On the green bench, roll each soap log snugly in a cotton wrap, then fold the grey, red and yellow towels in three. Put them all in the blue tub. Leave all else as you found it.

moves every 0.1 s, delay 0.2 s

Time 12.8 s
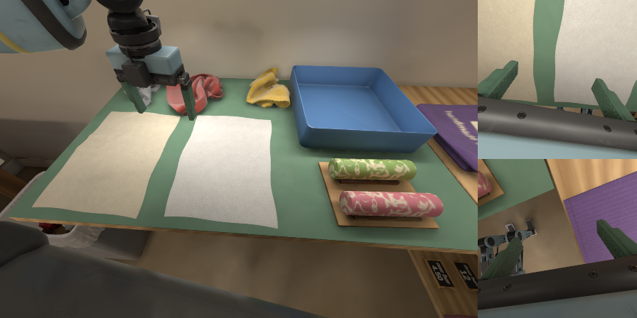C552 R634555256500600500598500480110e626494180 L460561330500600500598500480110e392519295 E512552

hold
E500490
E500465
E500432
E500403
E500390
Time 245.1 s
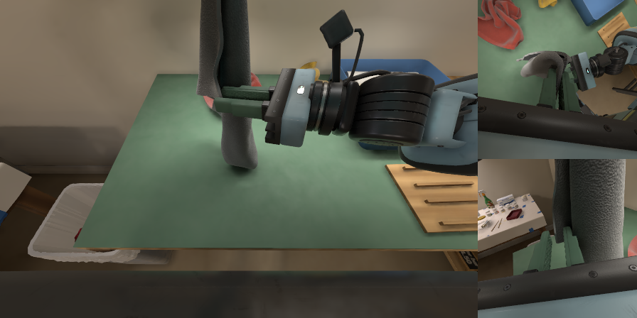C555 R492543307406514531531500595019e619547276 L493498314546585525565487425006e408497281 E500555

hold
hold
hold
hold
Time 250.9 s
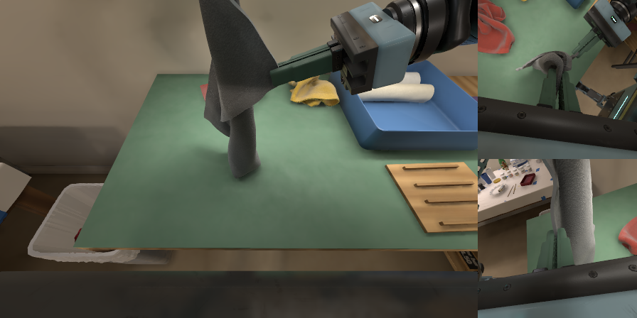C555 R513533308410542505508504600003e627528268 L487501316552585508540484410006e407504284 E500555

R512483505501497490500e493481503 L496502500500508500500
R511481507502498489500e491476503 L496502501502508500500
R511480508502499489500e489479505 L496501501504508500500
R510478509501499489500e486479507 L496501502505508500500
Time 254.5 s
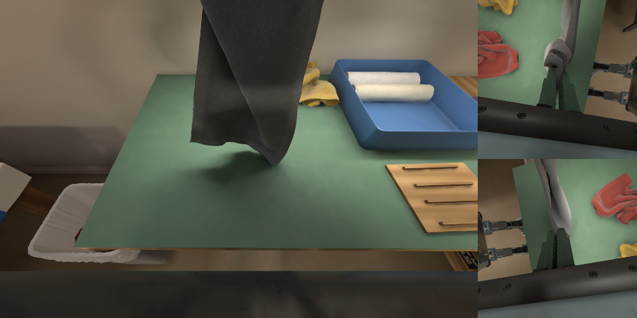C555 R524503318447585500500500600003e603499277 L482504318552585501500500400006e406509286 E500555

E500420
E500433
hold
hold
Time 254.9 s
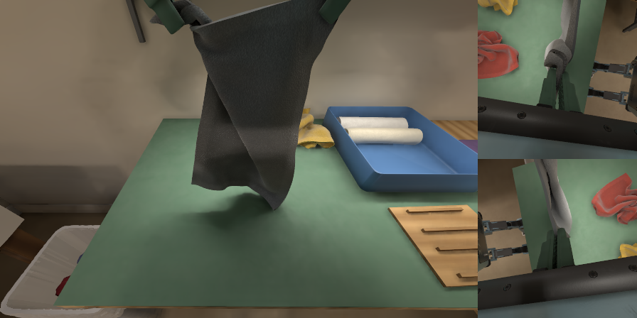C539 R524509314447585500500500600003e603505273 L482510314552585501500500400006e406515282 E500539

hold
hold
hold
hold
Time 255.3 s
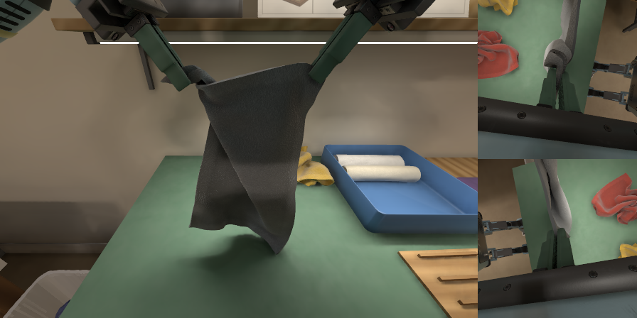C533 R524511314447585500500500600003e603507272 L482512313552585501500500400006e406517281 E500533

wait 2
R501500500 L499500500
R503500500 L497500500
R504500500 L496500500
R504500500 L496500500e496498497
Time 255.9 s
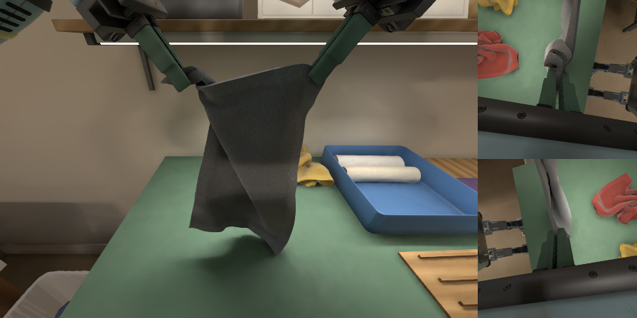C533 R525511314447585500500500600003e603507272 L482512313552585501500501400006e405517281 E500533

R505500500 L495500500
R505499500 L495499500
R505499500 L495500500
R505500500 L495500500
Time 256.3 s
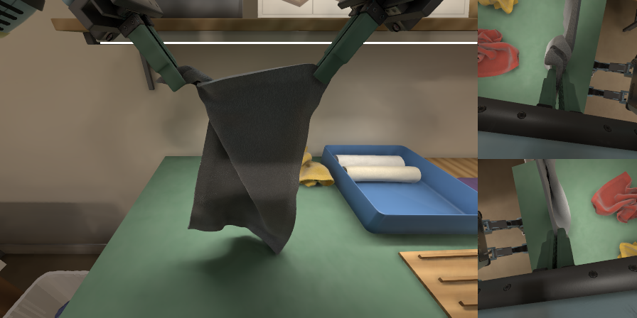C533 R527511314447585500500500600003e604508272 L480511313552585501500501400006e404517280 E500533

R504500500 L495500500
R504500500 L496500500
R505500500 L495500499
R505500500 L495500499
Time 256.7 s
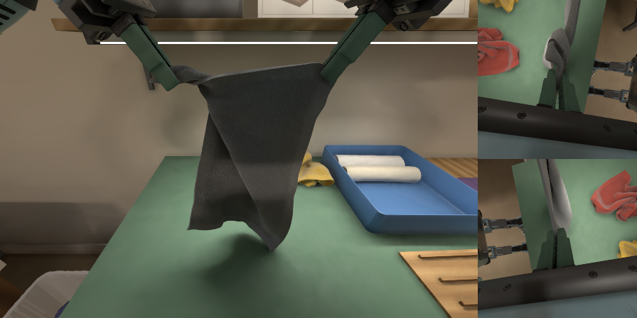C533 R528511314447585500500500600003e605508271 L478512313552585501500501400006e403517280 E500533

R500500500 L500500500
hold
hold
hold
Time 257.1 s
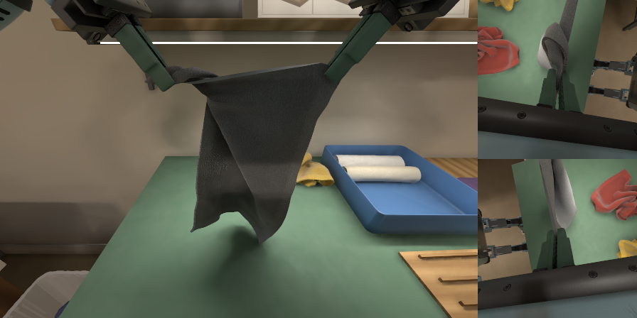C533 R529511314447585500500500600003e606508271 L477512313553585501500501400006e402517280 E500533

hold
hold
hold
hold
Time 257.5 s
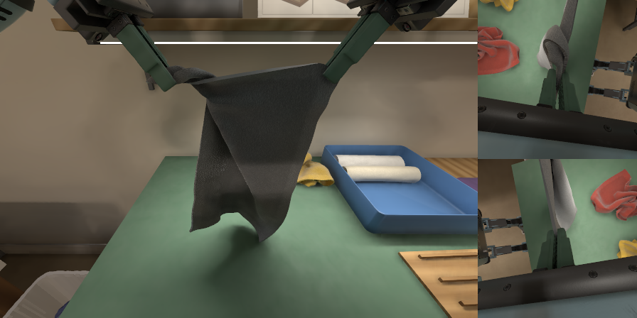C533 R529511314447585500500500600003e606508271 L477512313553585501500500400006e402517280 E500533

hold
hold
hold
hold
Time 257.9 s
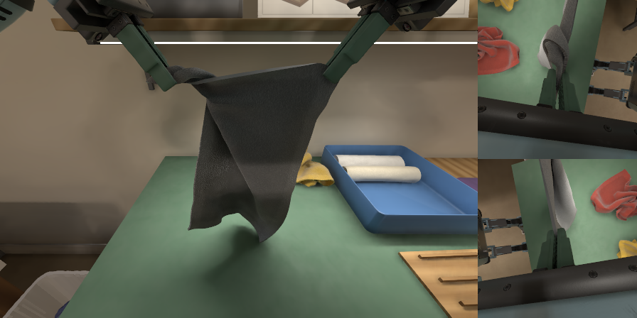C533 R529511314447585500500500600003e606508271 L477512313553585501500500400006e402517280 E500533

L500500500
hold
hold
hold
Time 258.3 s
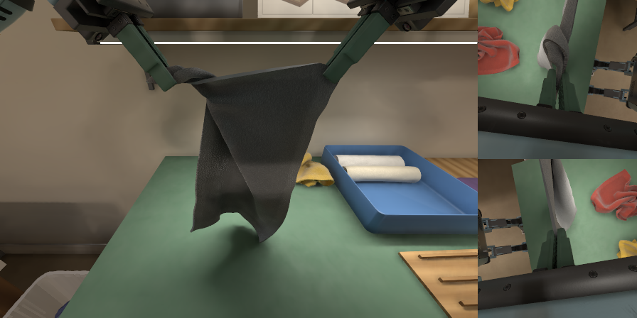C533 R529511314447585500500500600003e606508271 L477512313552585501500500400006e402517280 E500533

hold
hold
hold
hold
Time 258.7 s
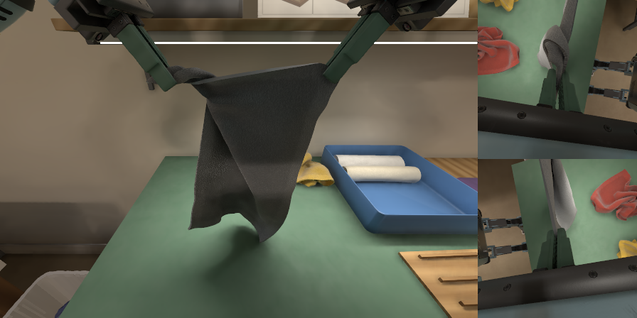C533 R529511314447585500500500600003e606508271 L477512313552585501500500400006e402517280 E500533

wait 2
R500498500 L501503500500500497500
R500496500 L502506500500500495500
R500495500 L502510500500501492500
R500494499 L504512500500501490500
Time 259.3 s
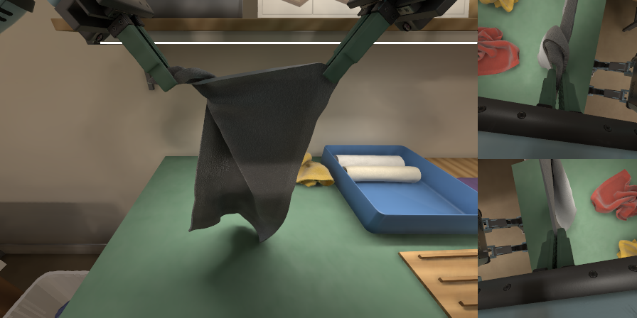C533 R529510314447585500500500600003e605508271 L478513313555584501501500400006e401520280 E500533

R500493500 L506514500500500489500
R500492500 L507515500500500487500
R500492500 L508515500500500486500
R500491500 L509515500500501486500
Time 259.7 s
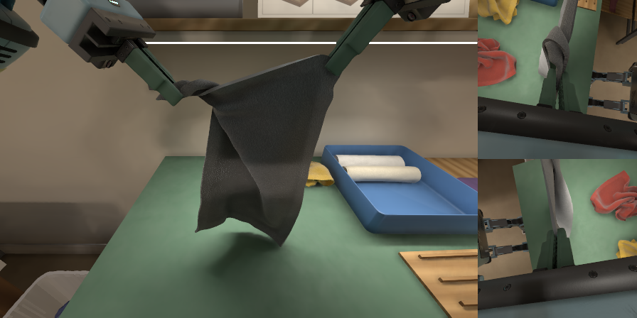C533 R529508314447585500500500600003e604507271 L480518313567575500500500400006e395530280 E500533

R500491499 L511514500500501486500
R500491500 L511514500500500486500e488527495
R500491500 L511514500500500486500e490525495
R500491500 L512513500500500486500
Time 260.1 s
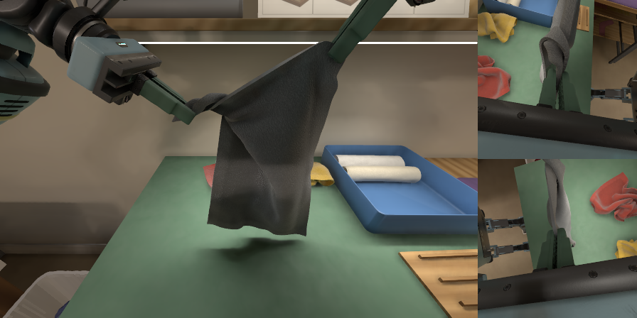C533 R529504313447585500500500600003e602505271 L484524313581559500500500400006e390541278 E500533

R501491500 L514512500500500486500
R501492500 L516513500500501486500
R501491499 L517512500500501486500
R500491499 L518511499500500487500
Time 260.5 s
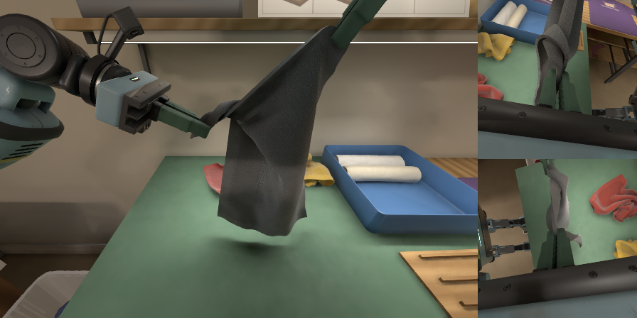C533 R529500314447585500500500600003e600503271 L490529314591541500500500400006e388553277 E500533

R500492500 L517510499500500488500
R501493500 L515508500500500490500
R501494500 L513507500500500492500
R501495500 L510506500500500494540
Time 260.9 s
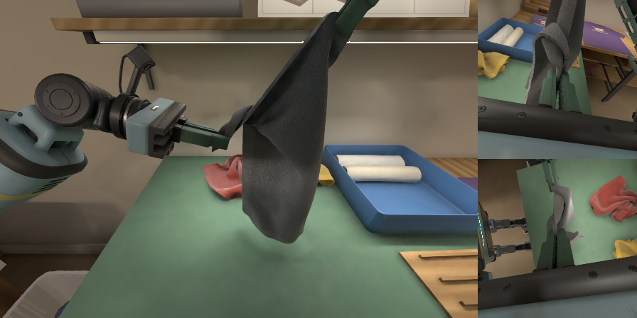C533 R529497313447585500500500600003e598501271 L498533313597522500500500400006e390564277 E500533

R500496500501499501500 L505504500500500496540
L502503500499500499540
L500500500500500500540
L500500500500500500540
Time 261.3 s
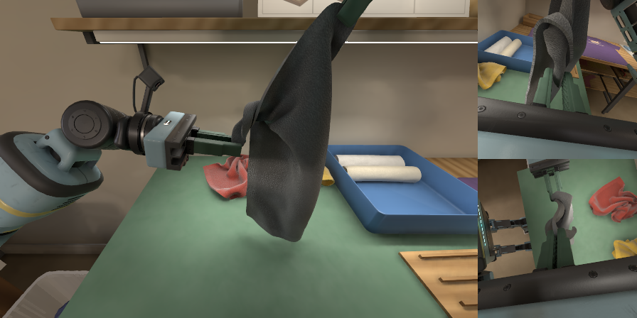C533 R529495313447585500500499600003e597501271 L501535313599514500500500400030e392568277 E500533

L500500500500500500540
L500500500500500500534
hold
hold
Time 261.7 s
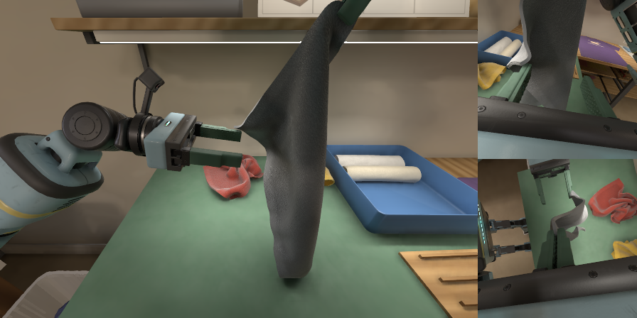C533 R529495313447585500500499600003e597501271 L501535313599515500500500400088e392568277 E500533

hold
hold
hold
hold
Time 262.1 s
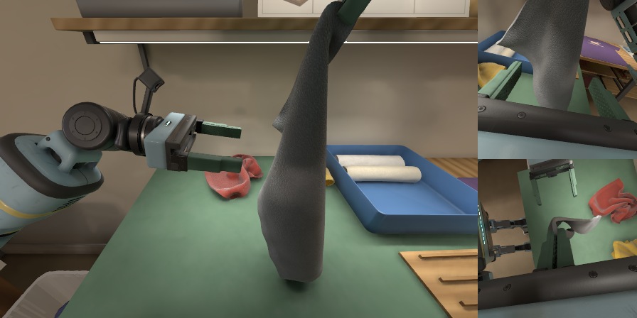C533 R529495313447585500500499600003e597501271 L501535313599515500500500400100e392568277 E500533

hold
hold
hold
hold
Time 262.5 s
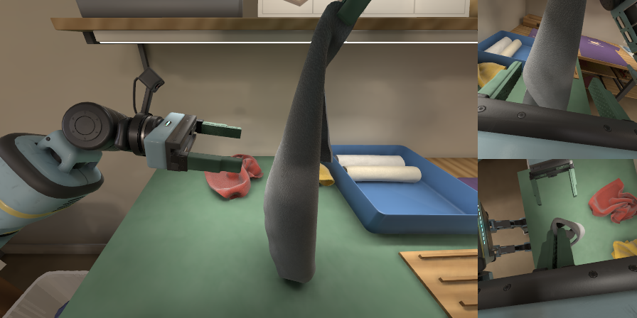C533 R529495313447585500500499600003e597501271 L501535313599515500500500400100e392568277 E500533

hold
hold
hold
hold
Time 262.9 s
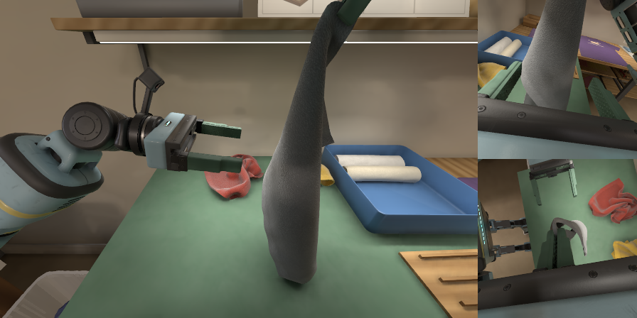C533 R529495313447585500500499600003e597501271 L501535313599515500500500400100e392568277 E500533

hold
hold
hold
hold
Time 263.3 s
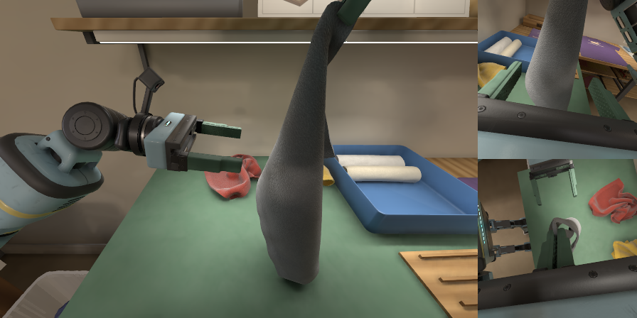C533 R529495313447585500500499600003e597501271 L501535313599515500500500400100e392568277 E500533

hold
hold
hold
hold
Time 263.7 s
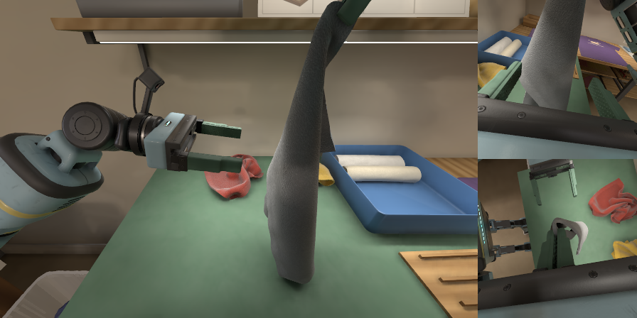C533 R529495313447585500500499600003e597501271 L501535313599515500500500400100e392568277 E500533

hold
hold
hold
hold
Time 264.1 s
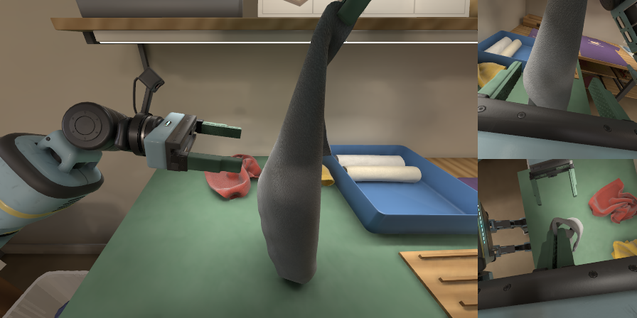C533 R529495313447585500500499600003e597501271 L501535313599515500500500400100e392568277 E500533

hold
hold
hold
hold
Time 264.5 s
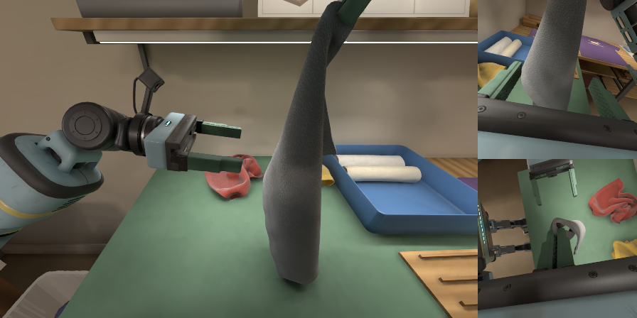C533 R529495313447585500500499600003e597501271 L501535313599515500500500400100e392568277 E500533

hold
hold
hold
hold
